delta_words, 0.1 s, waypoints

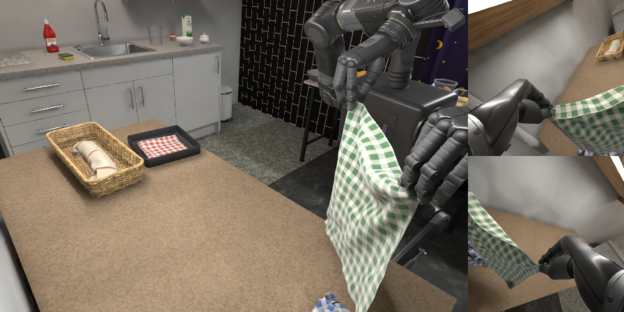R 252 205 594, -7 99 -9, -98 -9 -19, 0, tips 15 40 126, 23 52 126, 4 51 126, -12 47 122, -28 49 109. L 231 206 308, -37 93 6, 93 37 6, 0, tips 13 -40 125, 21 -51 126, 4 -49 126, -12 -47 121, -28 -49 109. Base. Camera 603, 2 50 87, 100 -4 0

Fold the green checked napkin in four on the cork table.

R away 1t502519493i498489496m501496497r500500500l500501500 L left 1 tipaway 0 open 1t504478492i499512495m501505497r500499501l500499500 B500501500
